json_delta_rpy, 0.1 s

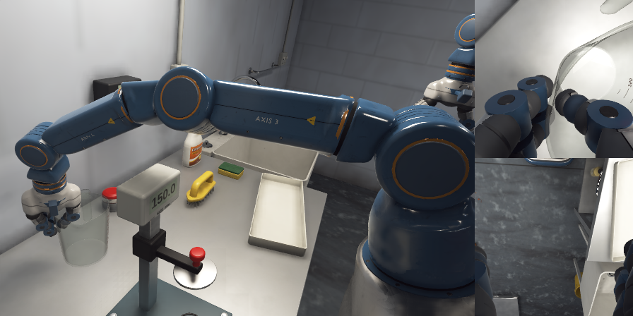R 443 63 428, 0 0 -100, 0 100 0, 115, tips 0 -72 116, 15 70 117, -15 70 117. L -19 818 115, 12 17 -98, 80 -60 0, 0, tips 0 13 116, 15 -9 120, -15 -10 120. Camera -395 284 592, 86 29 -42, 38 -92 15

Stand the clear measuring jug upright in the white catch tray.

{"left": {"thumb": {"thumb_x": 0.0, "thumb_y": -1.8, "thumb_z": -3.2}, "index": {"index_x": 0.0, "index_y": 2.1, "index_z": -1.4}, "middle": {"middle_x": 0.0, "middle_y": 1.9, "middle_z": -1.3}}}
